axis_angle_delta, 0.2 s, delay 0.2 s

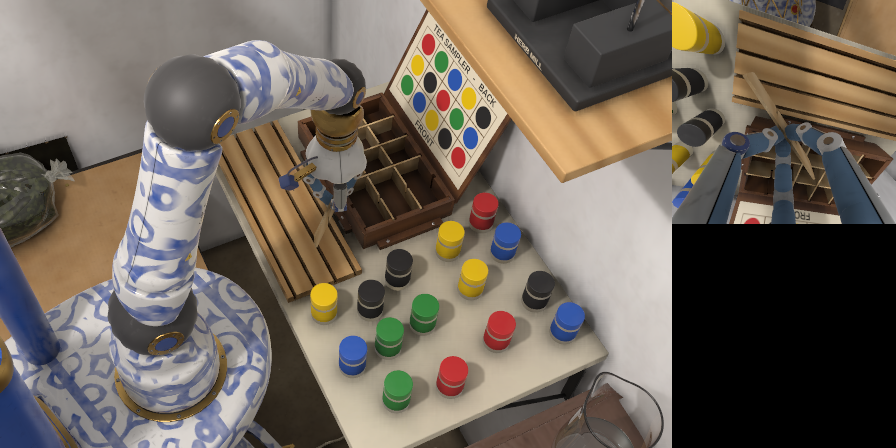R 427 44 955, -1 1 -100, 54 84 0, 0, tips 0 -7 145, 8 5 147, -5 2 146. Base. Camera -131 -556 2054, 39 42 -82, 74 -67 1

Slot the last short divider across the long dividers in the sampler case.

position: 6.4 -1.7 0.0; rotation: -0.01 -0.01 -1.00 29.4; gripper: 2.5; thumb: 0.0 2.1 -1.4; index: -2.9 -1.7 -2.4; middle: 2.6 -1.4 -2.3
base: 0.0 0.0 0.0
